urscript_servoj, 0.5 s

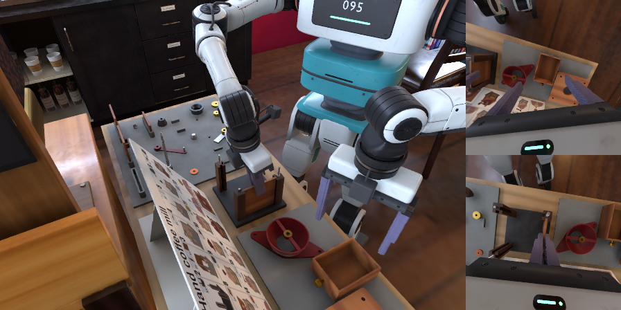R joints 87 9 -101 63 -75 81 -103, 493 -19 878, -20 9 -98, 41 91 0, 5. L joints 93 38 -94 83 -87 88 -135, 532 220 956, 0 0 -100, 0 100 0, 113. Torso joints 386. Base. Camera 933 272 1455, -57 -48 -66, -62 78 -3
servoj([1.5140, 0.1558, -1.7568, 1.1082, -1.3157, 1.4201, -1.7983]) # right
rq_move(246) # right
servoj([1.6233, 0.6655, -1.6367, 1.4491, -1.5251, 1.5425, -2.3594]) # left
rq_move(30) # left
set_torso([0.386])
set_base([0.000, 0.000, 0.0000])

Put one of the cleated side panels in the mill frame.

servoj([1.5106, 0.1553, -1.7582, 1.1057, -1.3166, 1.4183, -1.8002]) # right
rq_move(224) # right
set_base([0.000, 0.000, -0.0003])
